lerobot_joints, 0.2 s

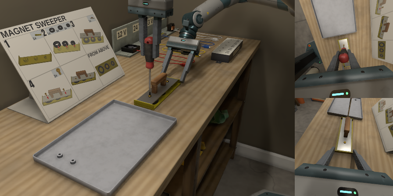R joints 93 52 -109 115 -75 33 -29, 569 -106 22, 13 69 -71, 98 -19 0, 75. L joints 128 17 -125 95 127 -70 136, 602 76 180, 0 1 -100, 97 -24 0, 32. Torso joints 628. Camera 338 875 473, 28 -83 -48, -95 -32 0
{"right_j1.pos": 93.3, "right_j2.pos": 52.1, "right_j3.pos": -108.7, "right_j4.pos": 115.3, "right_j5.pos": -74.5, "right_j6.pos": 32.5, "right_j7.pos": -29.0, "right_grip.pos": 59, "left_j1.pos": 128.3, "left_j2.pos": 17.1, "left_j3.pos": -124.6, "left_j4.pos": 94.7, "left_j5.pos": 126.5, "left_j6.pos": -70.0, "left_j7.pos": 135.6, "left_grip.pos": 25, "t1.pos": 628.0}

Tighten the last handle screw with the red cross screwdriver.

{"right_j1.pos": 93.2, "right_j2.pos": 52.1, "right_j3.pos": -108.7, "right_j4.pos": 115.3, "right_j5.pos": -74.5, "right_j6.pos": 32.5, "right_j7.pos": -29.2, "right_grip.pos": 51, "left_j1.pos": 123.3, "left_j2.pos": 19.7, "left_j3.pos": -117.3, "left_j4.pos": 94.4, "left_j5.pos": 120.9, "left_j6.pos": -75.1, "left_j7.pos": 99.5, "left_grip.pos": 0, "t1.pos": 629.0}
